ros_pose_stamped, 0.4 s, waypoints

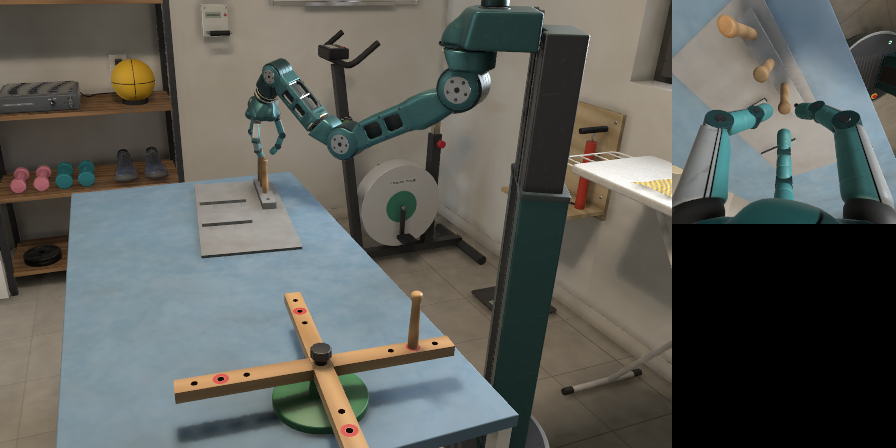R 625 -195 160, 1 0 -100, -79 61 -1, 32, tips 0 -24 152, 21 12 152, -21 12 152. Base. Camera 133 1463 673, 15 -91 -40, -99 -17 2
pose: {position: {x: 0.6247, y: -0.1954, z: 0.1604}, orientation: {x: -0.441, y: 0.898, z: -0.002, w: 0.003}}
gripper: {position: 0.0315}
thumb: {thumb_x: 0.0000, thumb_y: -0.0238, thumb_z: 0.1519}
index: {index_x: 0.0210, index_y: 0.0121, index_z: 0.1519}
middle: {middle_x: -0.0209, middle_y: 0.0121, middle_z: 0.1524}
base: {forward: 0.0000, left: 0.0000, turn_left: 0.000}

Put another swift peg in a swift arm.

pose: {position: {x: 0.6242, y: -0.1964, z: 0.1193}, orientation: {x: -0.441, y: 0.898, z: -0.002, w: 0.002}}
gripper: {position: 0.0320}
thumb: {thumb_x: 0.0000, thumb_y: -0.0239, thumb_z: 0.1519}
index: {index_x: 0.0209, index_y: 0.0125, index_z: 0.1519}
middle: {middle_x: -0.0213, middle_y: 0.0119, middle_z: 0.1525}
